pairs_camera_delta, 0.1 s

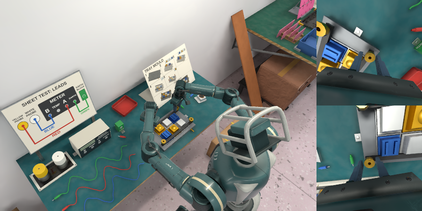R 126 13 1678, -4 62 78, -64 59 -50, 37. L -54 140 1563, -5 64 77, -89 -37 25, 37. Base. Camera 1362, 4 -64 -77

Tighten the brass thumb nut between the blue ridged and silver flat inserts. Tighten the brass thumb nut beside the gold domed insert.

R: position x=+0 y=+0 z=+0 rotation rx=+0.0 ry=+0.1 rz=+0.0 | L: position x=+0 y=+0 z=+0 rotation rx=-0.1 ry=+0.1 rz=+0.0 | base forward=+0 left=+0 turn_left=+0.0
